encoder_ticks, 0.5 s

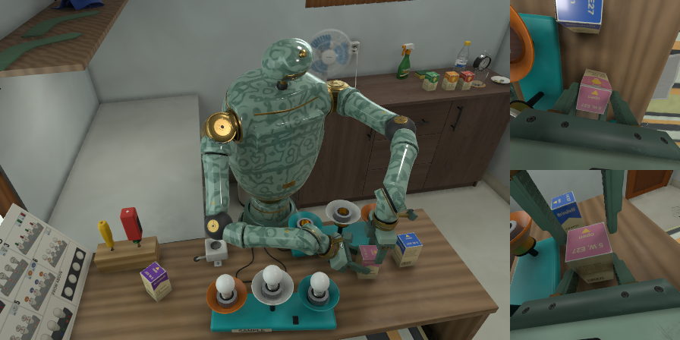R joints 48 24 -53 93 -133 50 149, 568 12 49, 40 74 -53, 88 -48 0, 54. L joints 102 7 -104 63 -110 94 88, 582 38 102, -1 -1 -100, 88 -48 0, 60. Torso joints 277. Base. Camera 1027 -581 949, -71 35 -61, 47 88 -3
2599,2318,1449,3101,530,2615,3739,54,3213,2132,867,2766,801,3123,3046,60,277,0,0,2048

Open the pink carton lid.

2599,2319,1449,3101,529,2616,3739,51,3229,2133,869,2774,805,3137,3046,51,277,0,0,2048
